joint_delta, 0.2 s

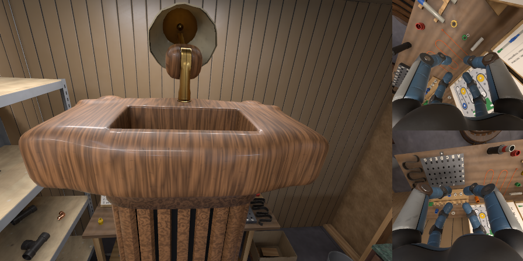R joints 79 63 -100 128 63 -99 8, 501 -341 359, 0 0 -100, 77 64 0, 46, tips 0 -33 179, 32 0 179, 0 32 179, -32 0 179. L joints 33 73 -105 99 70 -78 -25, 632 69 281, 0 0 -100, 11 99 0, 46, tips 0 33 179, 33 0 178, 0 -33 179, -32 0 178. Torso joints 677. Base. Camera -524 14 1127, 92 -10 -39, -8 -100 5

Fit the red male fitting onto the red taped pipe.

R500500500500500500500501t500499500i500500500m500500500r500500500 L513521503454532515352499t500500500i500500500m500500500r500500500 B500500500
